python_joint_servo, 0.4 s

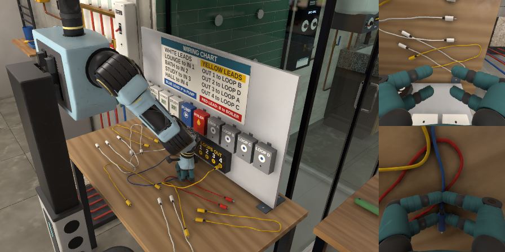R joints 31 20 -70 63 48 -66 -25, 391 -119 -7, -11 5 -99, 39 92 0, 0, tips 19 -4 110, 19 7 109, -19 11 107, -19 -11 107. L joints 30 81 -60 121 66 -68 -48, 353 338 203, 3 0 -100, 0 100 0, 24, tips 19 20 109, 19 -20 109, -19 -20 109, -19 20 109. Torso joints 923. Base. Camera -283 -987 884, 55 68 -49, 78 -63 1
right.servo_j([0.548, 0.345, -1.227, 1.097, 0.845, -1.147, -0.438])
right.gripper.move(0.000)
right.move_thumb(0.019, -0.004, 0.110)
right.move_index(0.019, 0.007, 0.109)
right.move_middle(-0.019, 0.011, 0.107)
right.move_ring(-0.019, -0.011, 0.107)
left.servo_j([0.525, 1.418, -1.046, 2.108, 1.148, -1.181, -0.838])
left.gripper.move(0.024)
left.move_thumb(0.019, 0.020, 0.109)
left.move_index(0.019, -0.020, 0.109)
left.move_middle(-0.019, -0.020, 0.109)
left.move_ring(-0.019, 0.020, 0.109)
torso.move(0.923)
base.move(0.000, 0.000, 0.000)

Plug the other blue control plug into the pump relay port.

right.servo_j([0.550, 0.390, -1.221, 1.197, 0.843, -1.197, -0.401])
right.move_thumb(0.019, 0.009, 0.096)
right.move_index(0.019, -0.014, 0.089)
right.move_middle(-0.019, -0.006, 0.092)
right.move_ring(-0.019, 0.005, 0.093)
left.servo_j([0.524, 1.420, -1.046, 2.109, 1.147, -1.180, -0.838])
left.move_thumb(0.019, 0.021, 0.109)
left.move_index(0.019, -0.021, 0.109)
left.move_middle(-0.019, -0.021, 0.109)
left.move_ring(-0.019, 0.021, 0.109)
